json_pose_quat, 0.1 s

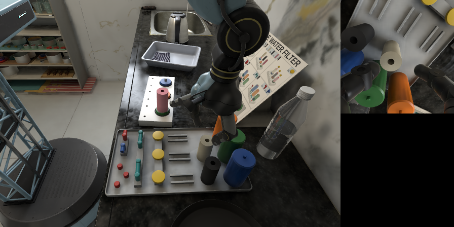R 768 -287 131, -2 3 -100, -47 88 4, 53, tips 0 -39 176, 30 124 157, 0 37 178, -30 125 157. Base. Camera 618 -618 516, 9 72 -69, 99 -10 3
{"arm": {"position": [0.768, -0.287, 0.131], "rotation": [0.006, 0.244, -0.970, -0.019], "gripper": 0.053, "thumb": [0.000, -0.039, 0.176], "index": [0.030, 0.124, 0.157], "middle": [0.000, 0.037, 0.178], "ring": [-0.030, 0.125, 0.157]}, "base": [0.000, 0.000, 0.000]}

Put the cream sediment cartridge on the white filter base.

{"arm": {"position": [0.774, -0.296, 0.122], "rotation": [0.004, 0.255, -0.967, -0.015], "thumb": [0.000, -0.040, 0.176], "index": [0.030, 0.124, 0.158], "middle": [0.000, 0.038, 0.178]}}
